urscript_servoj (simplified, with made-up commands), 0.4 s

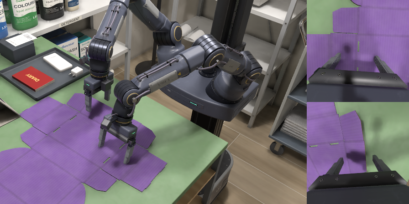R joints -5 43 12 74 -31 68 114, 572 -139 50, 8 0 -100, -100 -5 -8, 90. L joints -20 64 -7 47 -19 62 24, 689 55 17, 27 1 -96, 3 -100 0, 104. Torso joints 461. Base. Camera 1268 599 881, -64 -44 -63, -62 78 8
right: servoj([-0.0940, 0.7476, 0.2033, 1.2955, -0.5439, 1.1782, 1.9861])
right: rq_move(46)
left: servoj([-0.3418, 1.1110, -0.1276, 0.8155, -0.3379, 1.0738, 0.4139])
left: rq_move(14)
set_torso([0.461])
set_base([0.000, 0.000, 0.0000])

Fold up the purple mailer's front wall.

right: servoj([-0.0756, 0.7617, 0.2123, 1.3057, -0.5515, 1.1586, 1.9797])
left: servoj([-0.3294, 1.1324, -0.1204, 0.8212, -0.3352, 1.0667, 0.3911])
set_torso([0.460])
